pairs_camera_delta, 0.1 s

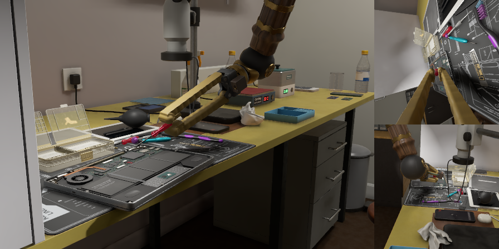R -37 -5 919, -72 52 -47, 29 83 47, 12. Camera 274, 0 -98 -22

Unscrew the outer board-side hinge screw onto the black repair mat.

position x=-13 y=+12 z=-10 rotation rx=-2.0 ry=-1.4 rz=-0.8 grip=-12
